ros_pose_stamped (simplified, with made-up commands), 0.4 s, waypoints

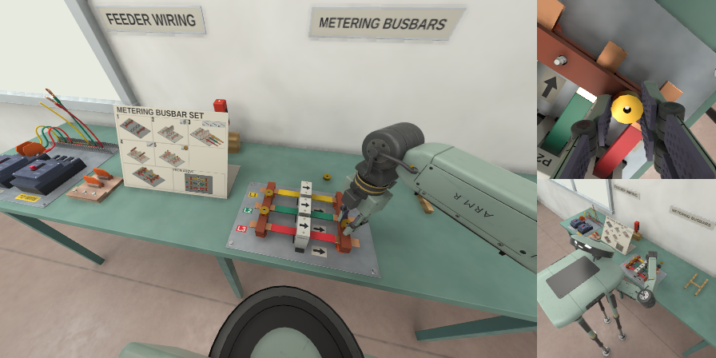R 534 -138 79, 0 0 -100, -81 -59 0, 26. Base. Head 12 45. Camera 236 17 503, 69 15 -71, 21 -98 0
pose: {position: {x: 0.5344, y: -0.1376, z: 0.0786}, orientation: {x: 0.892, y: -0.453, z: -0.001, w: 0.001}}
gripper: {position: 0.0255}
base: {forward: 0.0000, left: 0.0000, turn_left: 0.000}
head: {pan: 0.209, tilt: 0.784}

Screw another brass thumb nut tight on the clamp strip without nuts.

pose: {position: {x: 0.5344, y: -0.1376, z: 0.0766}, orientation: {x: 0.575, y: -0.818, z: -0.001, w: 0.000}}
gripper: {position: 0.0186}
base: {forward: -0.0001, left: -0.0001, turn_left: 0.000}
